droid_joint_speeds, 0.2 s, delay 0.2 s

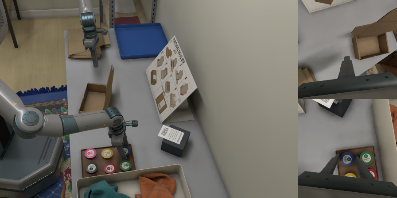R joints 60 30 -77 63 60 -65 35, 759 -277 808, 22 0 -97, 1 -100 0, 66. L joints 70 52 -95 121 63 -61 73, 523 194 912, 18 -26 -95, -2 -97 26, 0. Torso joints 820. Base. Camera 837 -1083 2092, 0 67 -74, 99 9 9

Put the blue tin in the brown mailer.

[0.00, 0.00, 0.00, 0.01, 0.00, 0.00, 0.00, 0.62, 0.00, 0.00, 0.00, 0.00, 0.00, 0.00, 0.00, 1.00, 0.000, 0.000, 0.000, 0.00]
